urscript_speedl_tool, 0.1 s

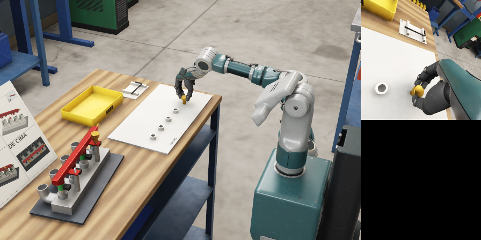R 25 1010 1750, 0 100 0, -64 0 77, 18, tips 16 30 124, 24 62 125, 6 64 125, -10 40 63, -21 39 57. Base. Camera 1053, 0 54 84, 100 -1 0

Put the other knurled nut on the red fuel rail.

speedl(in_tool([-0.001, 0.001, -0.007, 0.00, 0.00, 0.00]), a=5)
rq_move(246)
set_thumb([0.000, 0.000, 0.000])
set_index([-0.003, -0.016, -0.007])
set_middle([-0.002, -0.014, 0.000])
set_ring([0.000, -0.002, -0.009])
set_little([0.000, 0.000, 0.000])
set_base([0.000, 0.000, 0.00])
